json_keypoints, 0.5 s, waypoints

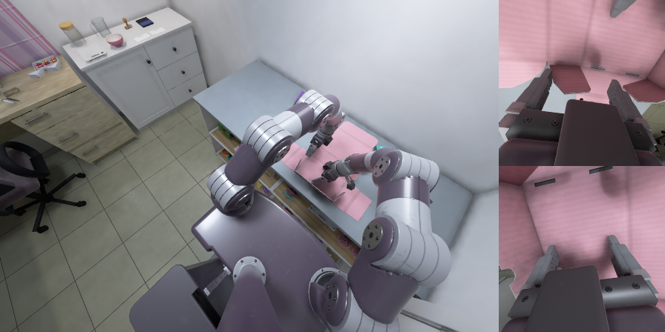R 478 22 18, 0 27 -96, 100 -1 0, 84. L 555 133 66, 0 -1 -100, -100 0 0, 94. Base. Camera -15 44 794, 32 32 -89, 70 -71 0
{"right": {"points": [477.5, -11.0, 133.3, 425.9, 22.6, 18.0, 529.5, 21.4, 17.9]}, "left": {"points": [555.0, 134.6, 186.0, 498.0, 133.5, 66.1, 612.0, 133.2, 66.0]}, "base": [0.0, 0.0, 0.000]}

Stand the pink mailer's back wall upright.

{"right": {"points": [477.7, -11.0, 124.0, 424.9, 23.1, 9.2, 529.4, 21.3, 8.2]}, "left": {"points": [520.4, 134.7, 201.0, 451.8, 133.6, 87.6, 563.7, 133.4, 75.7]}, "base": [-0.1, -0.3, 0.000]}
